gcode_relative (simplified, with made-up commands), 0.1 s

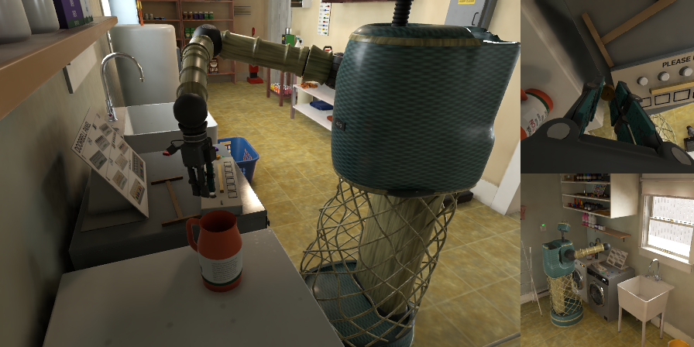R 648 36 113, -6 4 -100, -63 -78 1, 22. Base. Camera 718 813 573, -26 -84 -47, -96 29 1

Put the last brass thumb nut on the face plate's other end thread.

G91 G1 X-7.5 Y-1.4 Z0.1 A1.2 B-0.5 C8.3 S0.0
